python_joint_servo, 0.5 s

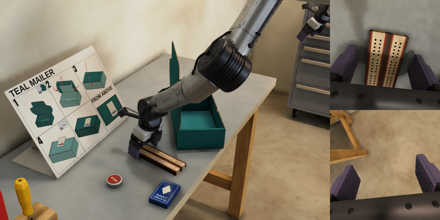R joints -33 3 61 106 49 -68 137, 102 -585 151, 46 -14 -87, -27 -96 1, 94. L joints 8 54 -49 78 50 -37 14, 377 455 24, 25 -5 -97, -16 -99 0, 86. Torso joints 635. Base. Camera -205 1327 778, 43 -75 -50, -86 -50 1
right.servo_j([-0.584, 0.059, 1.061, 1.856, 0.857, -1.194, 2.389])
right.gripper.move(0.094)
left.servo_j([0.145, 0.935, -0.854, 1.356, 0.864, -0.649, 0.239])
left.gripper.move(0.086)
torso.move(0.635)
base.move(0.000, 0.000, 0.000)

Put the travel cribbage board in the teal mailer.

left.servo_j([0.149, 0.921, -0.858, 1.332, 0.866, -0.640, 0.226])
left.gripper.move(0.046)
